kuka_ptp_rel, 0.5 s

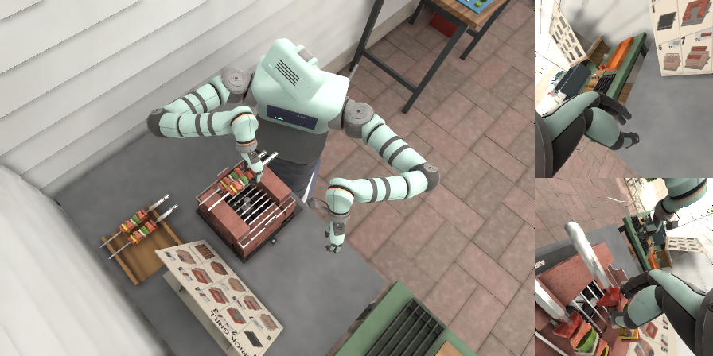R joints 102 57 -43 129 121 -114 67, 440 -69 264, 22 -24 -95, 53 84 -9, 23, tips 13 21 104, 20 57 105, 6 57 106. L joints 104 76 -65 115 111 -117 129, 559 235 220, -2 -6 -100, -88 -48 5, 24, tips 12 -21 105, 20 -57 105, 5 -58 105. Torso joints 131. Base. Camera 905 70 1295, -42 -7 -91, -28 96 6

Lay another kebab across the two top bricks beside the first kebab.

R: PTP_REL {A1 -7.32, A2 -1.62, A3 -1.06, A4 4.28, A5 -8.01, A6 1.01, A7 0.87}
R: GRIP(8.5)
L: PTP_REL {A1 -0.10, A2 0.08, A3 0.01, A4 0.10, A5 -0.07, A6 0.09, A7 -0.01}
L: GRIP(24.2)
